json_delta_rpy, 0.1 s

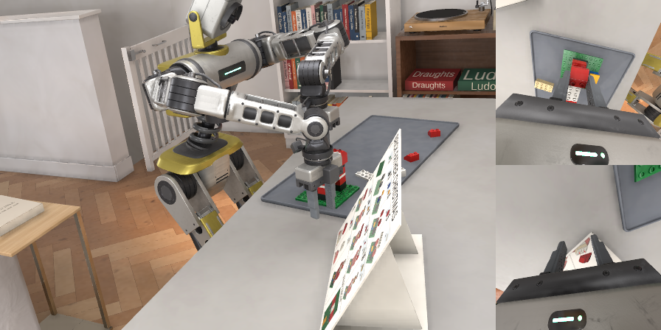R 543 -232 82, 0 0 -100, 14 99 0, 46. L 445 -86 152, 0 0 -100, -100 -3 0, 30. Base. Camera 1234 -1235 717, -62 69 -38, 77 62 -13

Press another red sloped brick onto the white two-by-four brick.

{"left": {"position": {"x": -0.2, "y": -0.3, "z": -5.6}, "grip": 0.00}}
